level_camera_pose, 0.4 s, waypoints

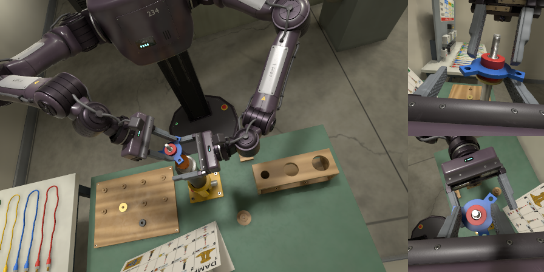R -217 568 229, 57 82 -6, -10 0 -99, 48. L -215 612 208, -99 3 -16, -16 0 99, 95. Base. Camera 1745, -19 89 40, 98 21 0
R446642307557582494490500401048 L446653302401503484484500599095 B500500500

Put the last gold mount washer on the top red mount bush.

R441642308557582494490500401047 L447653302
